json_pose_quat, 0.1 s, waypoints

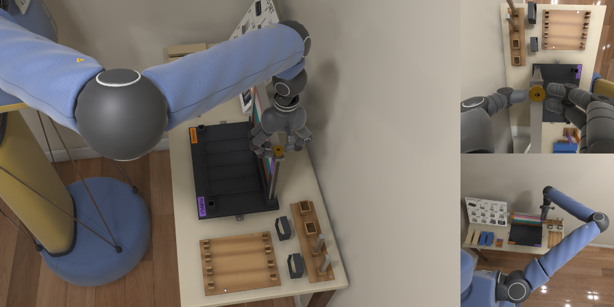R 733 -451 1148, 0 0 -100, -99 13 0, 30, tips 0 -27 158, 15 25 161, -15 26 161. Base. Camera 455 -1075 2066, 13 57 -81, 97 -22 0
{"arm": {"position": [0.733, -0.451, 1.148], "rotation": [0.001, 0.659, -0.752, 0.000], "gripper": 0.030, "thumb": [0.000, -0.027, 0.158], "index": [0.015, 0.025, 0.161], "middle": [-0.015, 0.026, 0.161]}, "base": [0.000, 0.000, 0.000]}

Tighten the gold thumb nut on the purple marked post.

{"arm": {"rotation": [0.000, 0.850, -0.527, -0.001], "gripper": 0.031, "index": [0.015, 0.026, 0.161]}, "base": [0.000, 0.000, 0.001]}
